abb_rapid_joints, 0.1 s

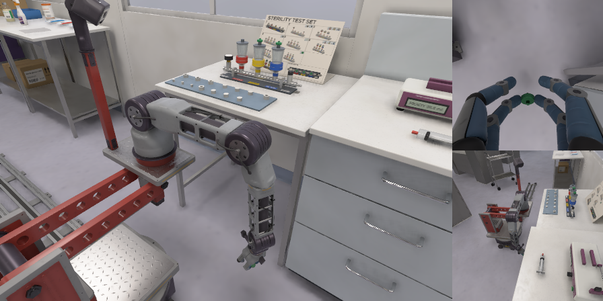R joints 88 83 92 32 23 -102, 384 -437 295, 20 25 -95, 94 -34 11, 36, tips 19 -26 146, 18 26 147, -18 18 148, -18 -19 148. Torso joints 211. Base. Camera -243 -768 1316, 67 49 -55, 59 -80 0
MoveAbsJ [88.5,83.0,91.7,32.3,23.1,-101.5], vmax, fine, tool0;
g_MoveTo 35.7;
Set_thumb [18.5,-25.8,146.2];
Set_index [18.4,26.0,146.7];
Set_middle [-18.4,18.2,147.6];
Set_ring [-18.4,-18.5,147.6];
Set_torso [211.4];
Set_base [0.0,0.0,0.0];

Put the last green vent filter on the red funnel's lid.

MoveAbsJ [88.5,83.0,91.8,32.3,23.1,-101.5], vmax, fine, tool0;
g_MoveTo 35.9;
Set_index [18.4,26.3,146.8];
Set_middle [-18.4,9.7,144.8];
Set_ring [-18.4,-10.0,144.7];
Set_torso [230.6];
